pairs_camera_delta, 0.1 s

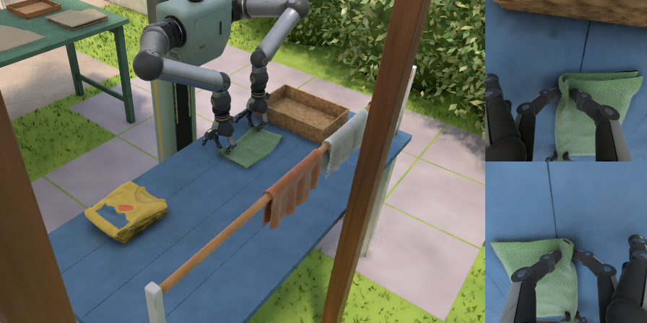R -73 -50 1868, 4 78 62, -79 -35 49, 13, tips 0 -16 144, 23 95 135, 0 14 146, -23 96 134. L 60 -152 2011, -3 83 56, 80 36 -48, 11, tips 0 14 145, 23 -100 131, 0 -14 146, -23 -94 135. Base. Camera 1908, 3 -79 -61

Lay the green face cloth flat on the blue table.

R: position x=-3 y=-1 z=+2 rotation rx=+0.5 ry=-0.4 rz=+0.6 grip=+7 thumb thumb_x=+0 thumb_y=-4 thumb_z=+1 index index_x=+0 index_y=+7 index_z=-5 middle middle_x=+0 middle_y=+4 middle_z=+1 ring ring_x=+0 ring_y=+5 ring_z=-5 | L: position x=-3 y=-1 z=+2 rotation rx=+0.3 ry=-0.3 rz=+0.3 grip=+8 thumb thumb_x=+0 thumb_y=+7 thumb_z=+1 index index_x=+0 index_y=-2 index_z=-2 middle middle_x=+0 middle_y=-3 middle_z=+1 ring ring_x=+0 ring_y=-8 ring_z=-6 | base forward=+0 left=+0 turn_left=+0.0
